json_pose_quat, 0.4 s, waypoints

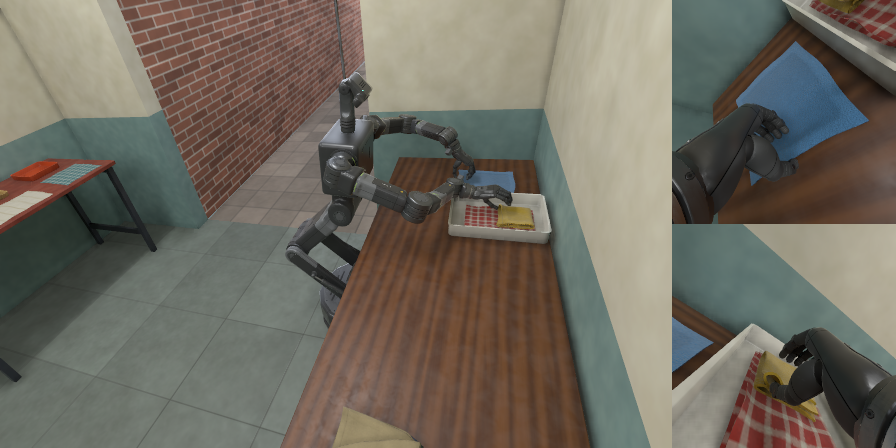R 658 44 59, 64 5 -77, 77 0 64, 43, tips 15 18 124, 21 76 125, 4 76 125, -12 77 122, -27 79 109. L 483 299 43, -14 5 -99, -99 0 14, 43, tips 15 -18 124, 21 -76 125, 4 -76 125, -12 -76 122, -28 -79 109. Base. Camera 508 -1387 986, -33 75 -58, 94 31 -13
{"right": {"position": [0.658, 0.044, 0.059], "rotation": [0.225, 0.657, 0.672, 0.257], "gripper": 0.043, "thumb": [0.015, 0.018, 0.124], "index": [0.021, 0.076, 0.125], "middle": [0.004, 0.076, 0.125], "ring": [-0.012, 0.077, 0.122], "little": [-0.027, 0.079, 0.109]}, "left": {"position": [0.483, 0.299, 0.043], "rotation": [0.032, 0.703, -0.707, -0.067], "gripper": 0.043, "thumb": [0.015, -0.018, 0.124], "index": [0.021, -0.076, 0.125], "middle": [0.004, -0.076, 0.125], "ring": [-0.012, -0.076, 0.122], "little": [-0.028, -0.079, 0.109]}, "base": [0.000, 0.000, 0.000]}

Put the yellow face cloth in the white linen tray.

{"right": {"position": [0.686, 0.042, 0.058], "index": [0.021, 0.075, 0.125]}, "left": {"position": [0.483, 0.300, 0.043]}}
